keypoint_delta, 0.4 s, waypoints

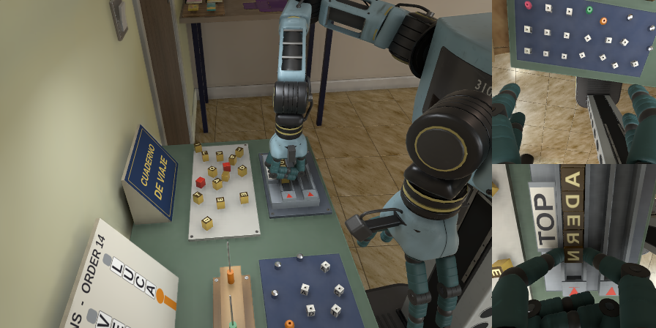R 84 579 678, 1 100 0, 100 -1 7, 15, tips 19 -16 131, 19 15 131, -19 -19 81, -19 12 105. L 191 413 285, 0 100 0, -21 0 98, 112, tips 19 66 131, 19 -66 131, -19 -66 131, -19 66 131. Base. Camera 1504, -2 62 79, 100 3 0

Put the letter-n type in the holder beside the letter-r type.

R500502500490499500508499501t500493500i500505500m500498504r500508490 L500500500 B500500500
